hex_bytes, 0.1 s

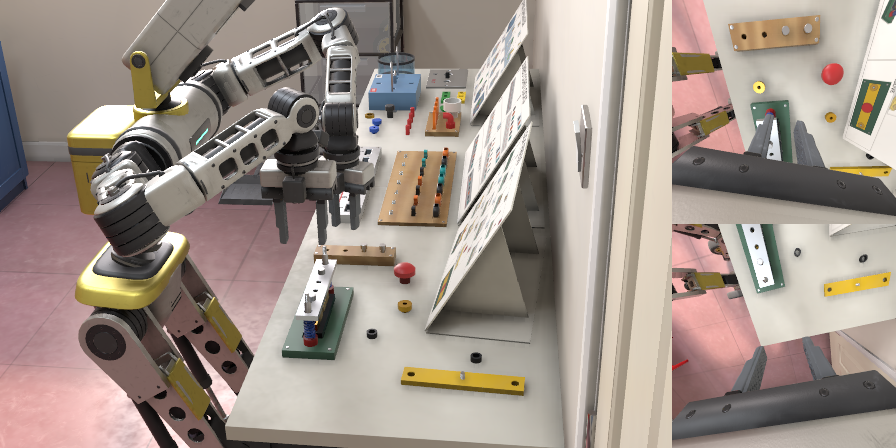R -89 696 1356, 0 100 0, 99 0 -16, 51. L -26 830 1668, 0 100 -1, 89 -1 -46, 30. Base. Camera 986, -2 45 89, 100 5 0

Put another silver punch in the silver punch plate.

80080080080080080089B93A838858806805750BA9800800800
